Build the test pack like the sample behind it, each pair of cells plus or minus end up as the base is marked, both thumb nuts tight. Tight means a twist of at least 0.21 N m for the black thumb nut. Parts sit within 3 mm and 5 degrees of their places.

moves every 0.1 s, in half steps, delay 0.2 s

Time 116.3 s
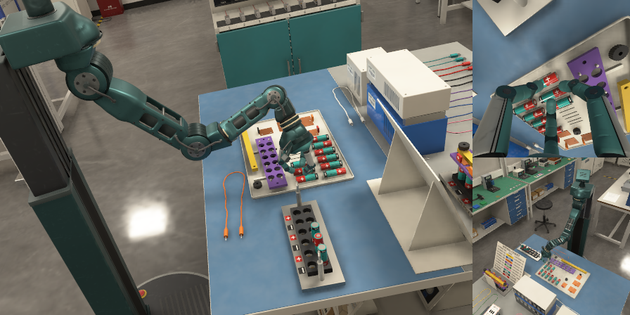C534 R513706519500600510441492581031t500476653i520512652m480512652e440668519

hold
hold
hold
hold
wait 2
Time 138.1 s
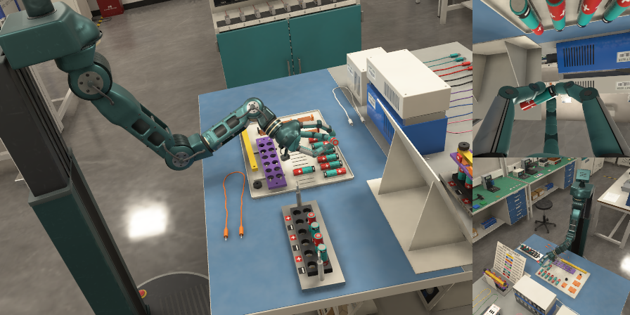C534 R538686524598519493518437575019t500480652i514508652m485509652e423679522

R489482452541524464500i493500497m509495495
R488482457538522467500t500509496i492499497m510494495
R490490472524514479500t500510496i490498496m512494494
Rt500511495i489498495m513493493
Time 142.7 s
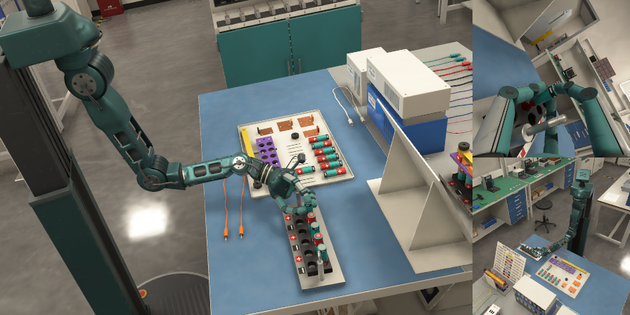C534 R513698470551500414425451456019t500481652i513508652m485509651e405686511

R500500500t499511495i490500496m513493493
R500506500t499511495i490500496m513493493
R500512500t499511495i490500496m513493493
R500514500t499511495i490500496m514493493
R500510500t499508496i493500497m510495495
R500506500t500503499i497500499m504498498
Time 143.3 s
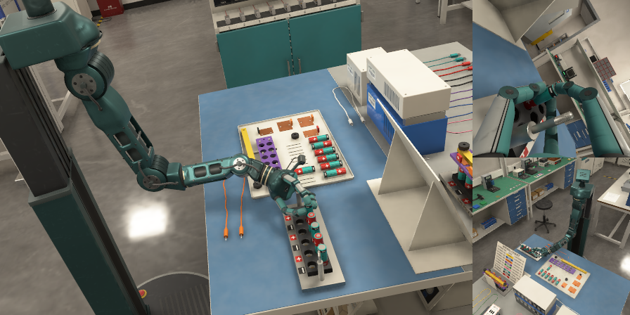C534 R513700470551500414425451456019t500481652i513508652m485509651e405686511

Rt500499500i501500500m499500500
Rt500499500
Rt500498500i502501500m499501500
Rt500498500i502501500m498501500
Rt500497500i502501500m497501500
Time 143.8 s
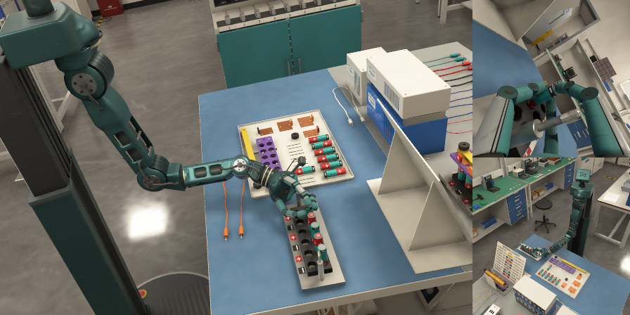C534 R513701470551500414425451456025t500477652i516509652m482510652e405686511

Rt500499500i502501500
Ri504502500
Ri504502500m499501500
hold
Rt500499500
Rm499501500
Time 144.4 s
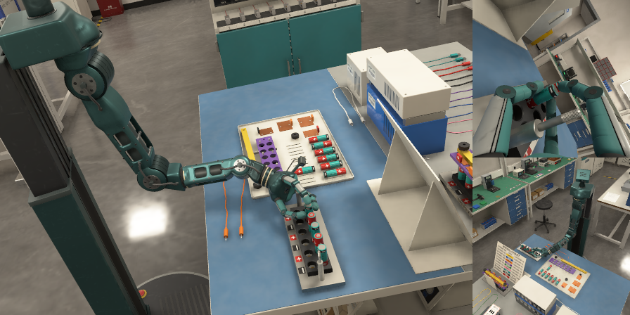C534 R513701470551500414425451456030t500476652i519511652m480511652e405686511

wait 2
R495490509i501500500
R490478520
R486464530496500502500
R488454535490500508500t500501500
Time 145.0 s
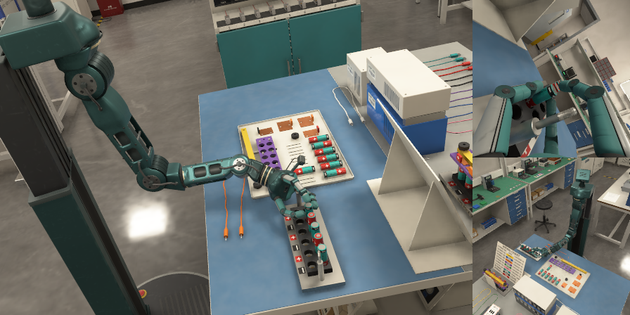C534 R512699472551500414425451456032t500476652i521512652m479512652e404686512

R501452528477498517500t500503499i496498499m503498499
R519454517464494524500t500501500i499500500m501500500
R535460512456492531500t500503499i496498499m503498499
R539464514455490535500t500499501i501501501m499501501
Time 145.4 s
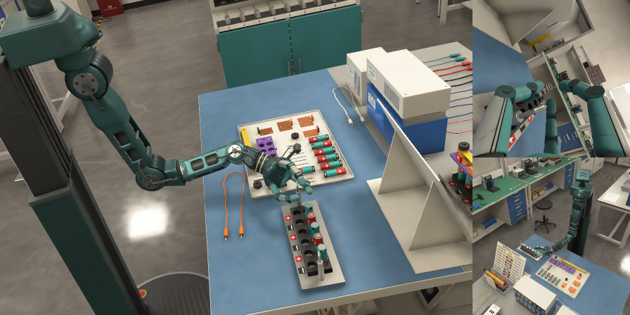C534 R513689478553493416432437463029t500477652i519511652m480511651e405686513

R541468518455488538500
R541470521457486536500
R542476522457484536500
R541482523458482538500
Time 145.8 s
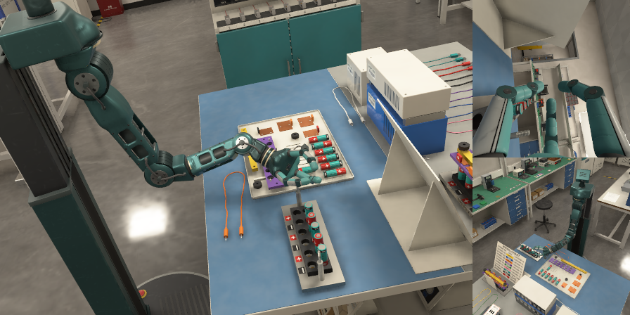C534 R520682481562482423451415480030t500477653i520511652m480512652e410684514

R541486526459482539500
R541492529459482539500
R540496533461480540500
R537500534461478540500
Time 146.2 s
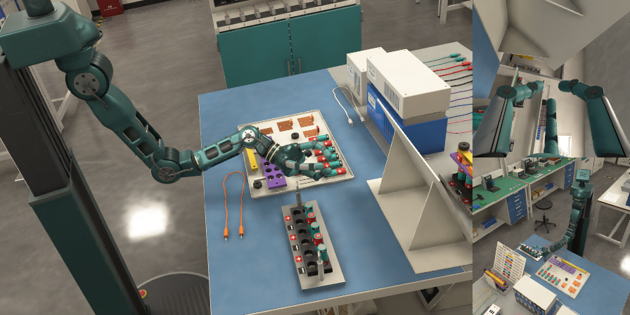C534 R530679487578480440481402507030t500477653i520512653m480512652e417682515

R534502534464476540500
R533506535464476540500
R529512537464474540500
R525516538467472540500
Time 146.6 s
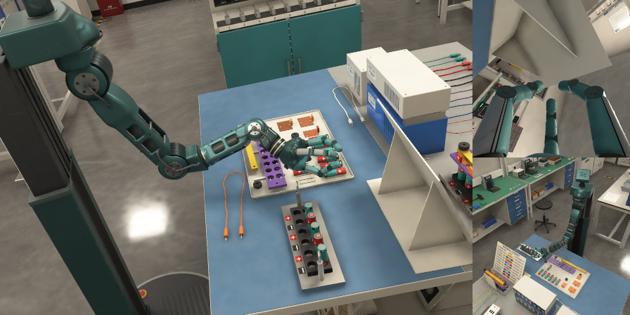C534 R538680495590491458506406533030t500477653i520512653m480512652e423680516

R520518537468472541500
R517518537467472540500
R512522538467470540500
R506524538469470540500
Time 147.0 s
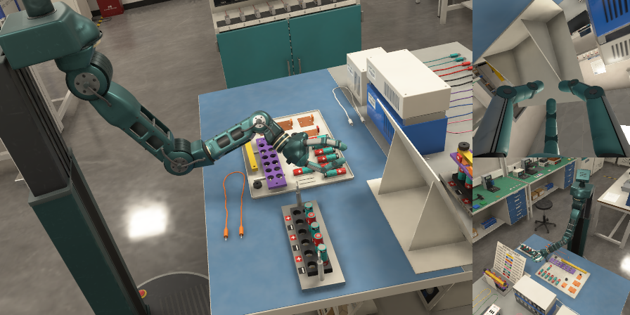C534 R543684503597511477522421557031t500477653i520512653m480512652e427677517

R501524538471468541500
R498524536474470538500
R497516521483480525500
hold
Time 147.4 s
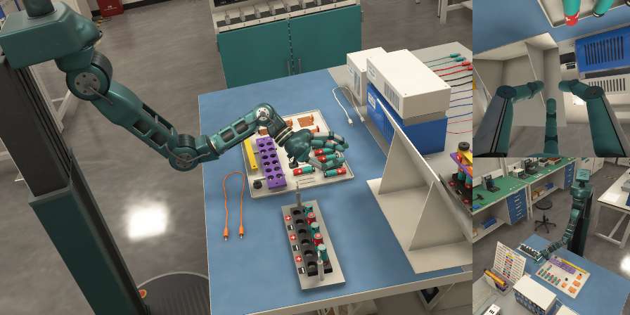C534 R543690512593535494527443578031t500477653i520512653m480512652e431675519

R500500500499498501500
hold
hold
hold
hold
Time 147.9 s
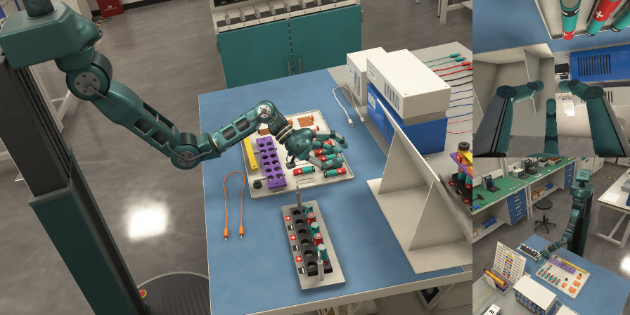C534 R543691513592539496526447580031t500477653i520512653m480512652e431675519

R494510513488486516500
R487522526477472531500
R480524534472466540500
R476526532474464541500
R473522530475462539500
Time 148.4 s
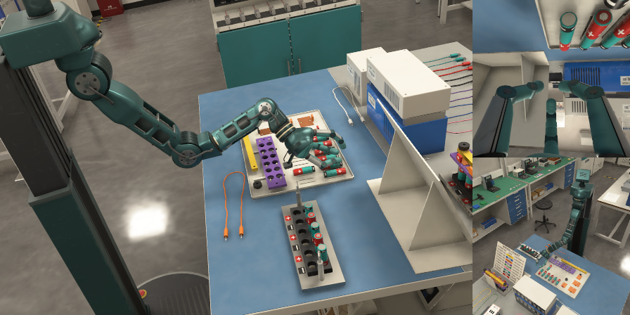C534 R540694517583555504521462590031t500477653i520512653m480512652e433673520

R470520527475462539500
R466518526475462539500
R462516525475460539500
R457514521476460538500
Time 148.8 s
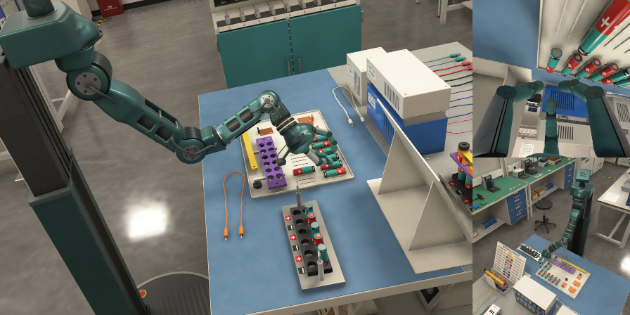C534 R534699523562578512503483598031t500477653i520512653m480512652e437671521

R457510518478460537500
R455506514479458538500
R454506512478458539500
R455506508479458538500
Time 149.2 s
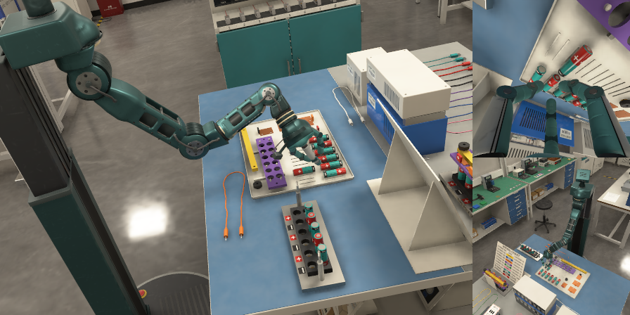C534 R524702527534593512476496597031t500477653i520512653m480512652e439669523

R458504508480460534500
R465506506484466529500
R470510503487472523500
R482516500492480515500
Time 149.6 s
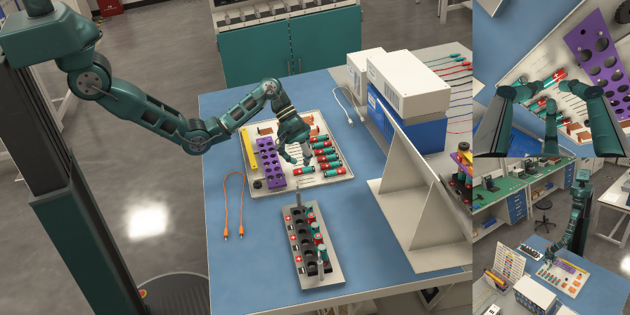C534 R514704529508600504450500587031t500477653i520512653m480512652e440667525

R489520501495488509500
R494514500
hold
hold
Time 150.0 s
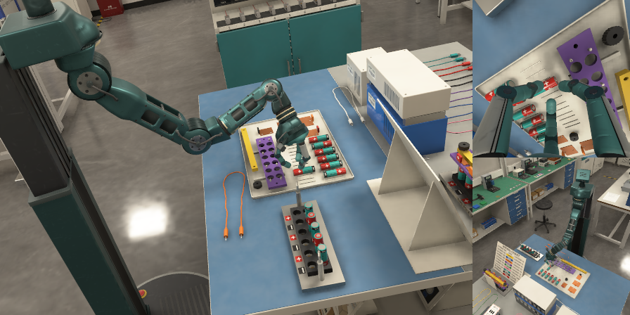C534 R511707529500600500442500581031t500477653i520512653m480512652e440668526

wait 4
R500512500
R500524500
R500530500
R501526501
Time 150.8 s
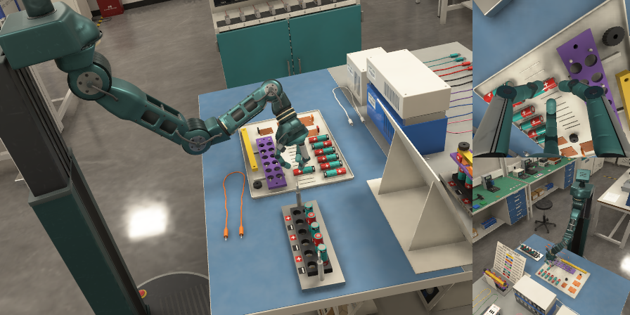C534 R511709529500600500442500581031t500477653i520512653m480512652e439668526

R500526500
R500524500
R500516500
hold
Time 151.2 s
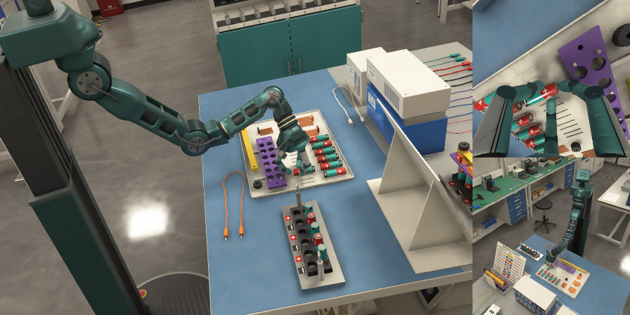C534 R511714529500600500442500581031t500477653i520512653m480512652e438669526

hold
Rt500503500i498499500m502499500
Rt500506500i496498500m504498500
hold
Rt500506500i496498500m504498500
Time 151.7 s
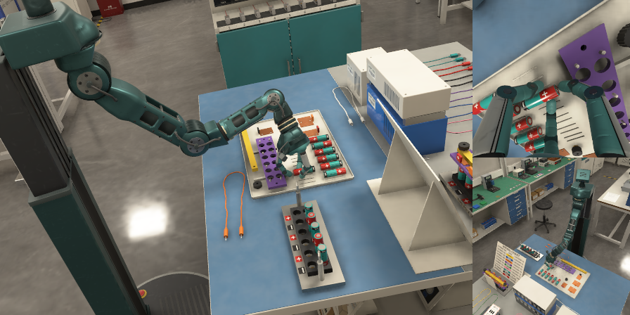C534 R511715529500600500442500581030t500477653i520511652m480512652e438669526

Rt500502499i499499499m502499499
Rt500505497i493496496m507496496
Rt500509495i488493494m512493494
Rt500512495i487492493m514492493
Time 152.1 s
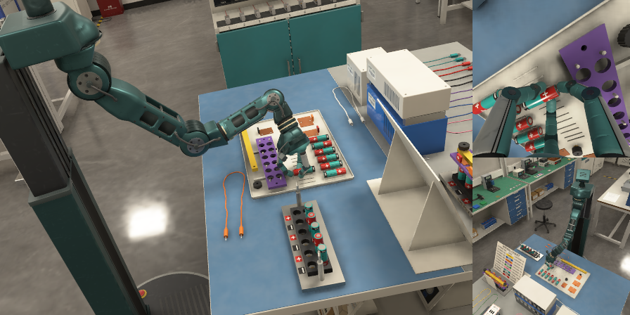C534 R511715529500600500442500581023t500481653i516510652m482510652e438669526

Rt500511495
Rt500510496i493496497m512493494
Rt500507497i496498498m509494495
hold
Rt500508496i495497497m511493494
R500498500t500510495i492496496m513492493
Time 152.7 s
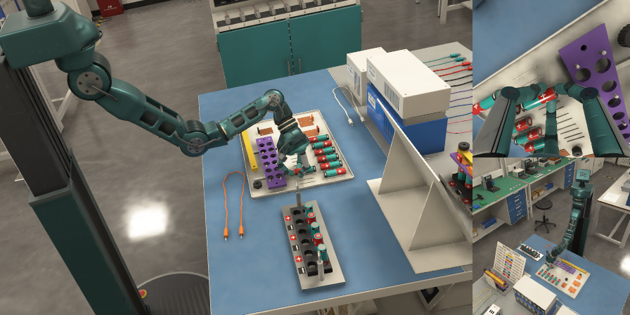C534 R511715529500600500442500581019t500482652i513508651m483510652e438669526

R500486500t500511495m513491493
R501470499m513491493
R504456498504506496500m513491493
R504450498509516490500t500509496i494497497m511492494
R510458498518528484500t500510496i493496497m512491494
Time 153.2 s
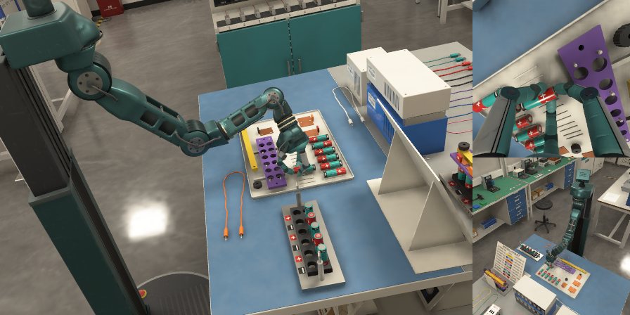C534 R511712529500600500442500581018t500482652i513507651m483510652e439669526

R515474498523538478500t500511495i492496496m513490493
R521484498527542473500m512490493
R522488496528544472500m512490493
R525488493527542470500m512490493
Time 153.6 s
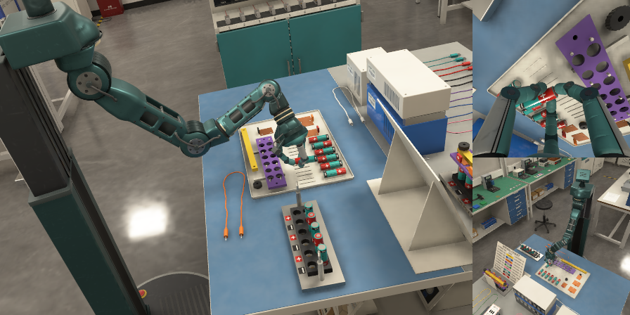C534 R514704529515598512461495592018t500482652i513507651m483510652e438670523

R528486493528542469500m512490493
R528486490528542469500m512489493
R528484487528540469500m512489493
R528482487530540467500t499511495m512489493
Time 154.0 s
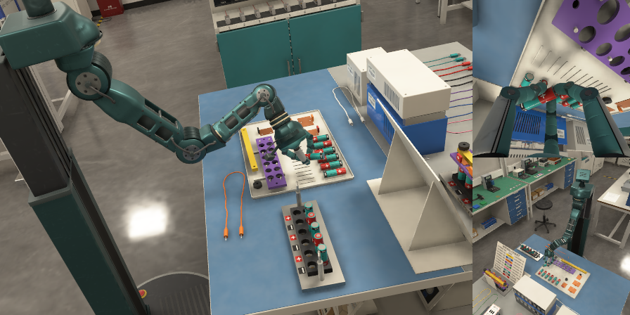C534 R520701528542588523488480597018t500482652i513507651m483510652e434673520

R526480486530540467500t499511495i493496497m512489493
R525478482531538469500t499511495m512489493
R522476479532538467500t499511495m512489493
R519474476532538467500t499511495m512489493
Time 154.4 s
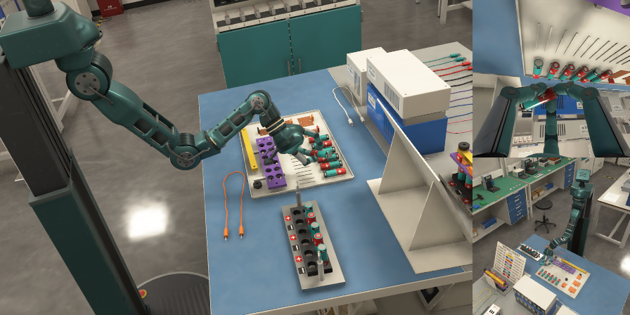C534 R526698525564573524507463593018t500482652i513507651m483510652e430675518

R516474477532536467500t499510496i496498498m510490494
R513472474534536469500t499509496i498499499m509491495
R510474471534536469500t499509496m509491495
R508472470535534467500t499509496i498499499m509490495
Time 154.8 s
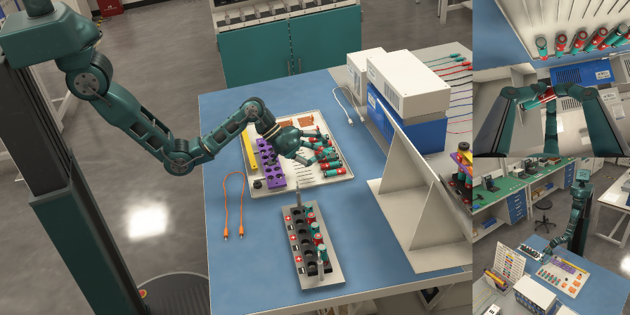C534 R531691520587547517520437575019t500482652i513508651m483510652e424679516

R504474469537532468500t499510496i496498499m510489494
R498474466538532470500t499511495i495497498m511489493
R495476466538532470500t499512495i493496497m512488492
R491480465541532470500t499512494m512488492
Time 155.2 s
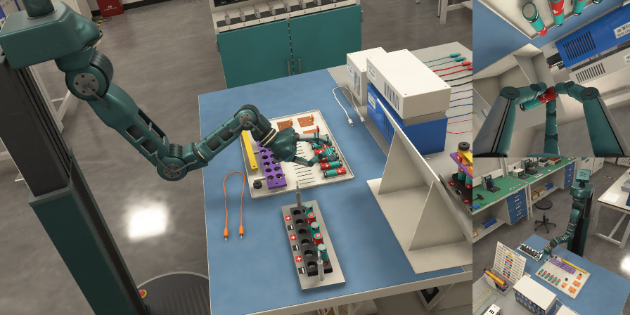C534 R533685513597523503519416551019t500482652i514508652m483510652e419681514

R490482464541530470500t499511495m512488492
R485484463541528470500t499511495i494497497m512488493
R483486463542528471500t499511495m511488493
R480492463544528472500t499511495m511488493
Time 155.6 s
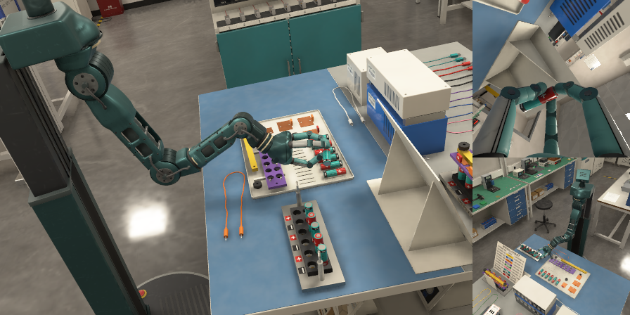C534 R531680505599503485506402521018t500482652i513508651m483510652e413684513

R478496461544526472500t499511495i495497497m512487492
R475500462545524471500t499511495m512487492
R474504463545524471500t499511495m511487493
R473510465547524472500t499511495m511488493
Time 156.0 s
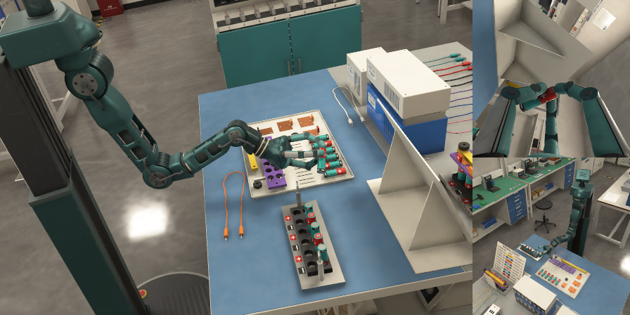C534 R528678497594493467490401493018t500482652i513508651m483510652e409685512

R471516466548522473500t499511495m511487493
R471520466548520473500t499511495i496497498m511487493
R470526468547520475500t499511495m511487493
R472532469547518475500t499511495m511487493
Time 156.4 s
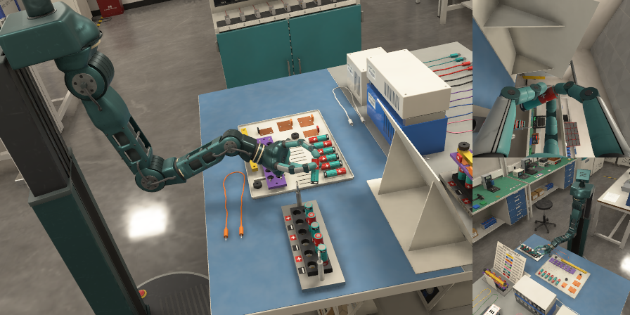C534 R521680488584490446464415461018t500482652i513508651m483510652e401686511

R473536473543516477500t499511495m511487493
R476538479536514481500t499511495m511487493
R481538483529510486500t499511494m511487492
R488534489519506491500t499511494m511487492
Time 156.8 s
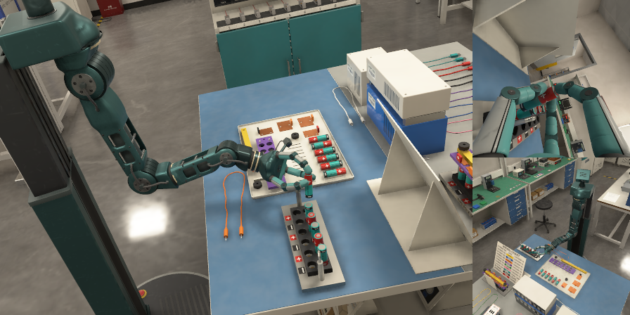C534 R515687482574496433445439443018t500482652i513508651m483510652e396687511

R494526495510504495500t499511495m511487493
R497516497t499511495m511487493
Rt499511495m511487493
R500500500500500500500t499511495i496498498m511487493
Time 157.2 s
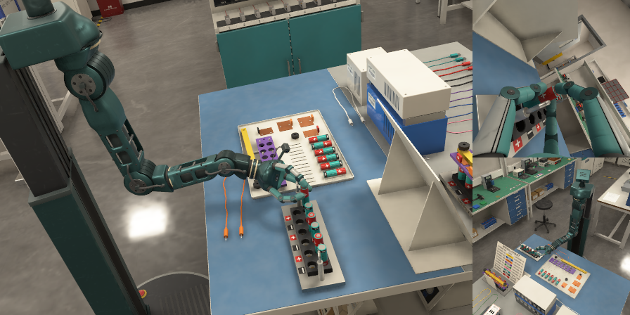C534 R513694479571500430439450438018t500482652i513508651m483510652e395687511

Rt499511495m511487493
Rt499511495m511487493
Rt499511495m511487493
Rt499511495m511487492
Rt499511495m511487492
Rt499511495m511487493
Rt499511495m511487493
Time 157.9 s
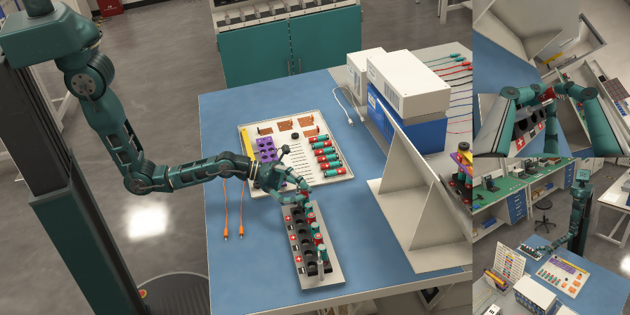C534 R513694479571500430439450438019t500482652i513508651m483510652e395687511

Rt499511495m511487493
R500504500t499511495m511487493
R500508500501500501500t499511495m511487493
R500512500t499511495m511487493
R500512500t499511495m511487493
R500512500t499511495m511487493
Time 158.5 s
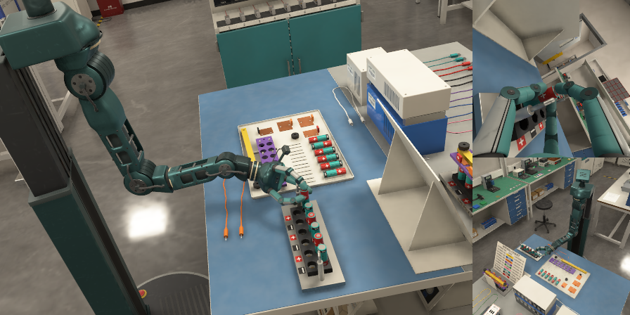C534 R513695479571501430439450438019t500482652i513508651m483510652e395687511

R500512500t499511495m511487493
Rt499511495m511487493
Rt499511495m511487493
Rt499511495m511487493
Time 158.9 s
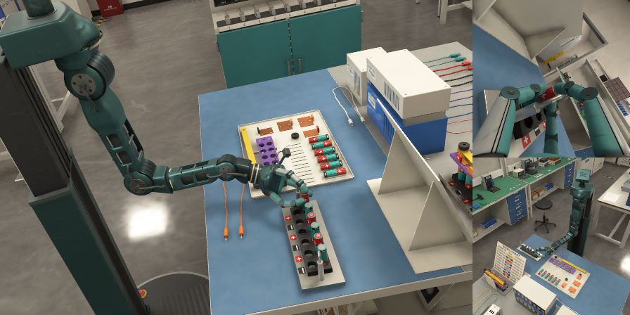C534 R513698479571501430439450438019t500482652i513508651m483510652e395687511

Rt499511495m511487493
Rt499511495m511487493
R500506500t499511495m511487493
R500512500t499511495m511487493
R500514500t499511495i497498499m511487493
R500510500t499509496i498498499m509491495
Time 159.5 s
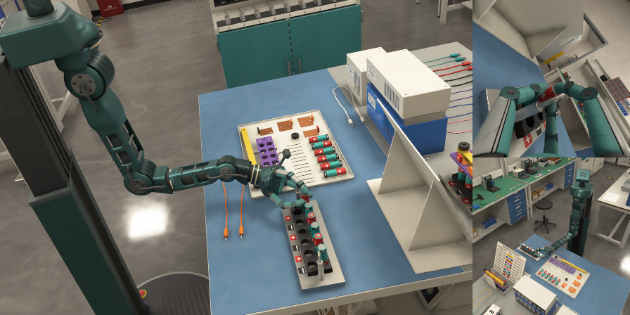C534 R513699479571501430440450438019t500482652i513508651m483510652e395687511

R500506500t500503499i499499500m503497499
Rt500499500i501500500m499500500
Rt500499500
Rt500498500i502501500m499501500
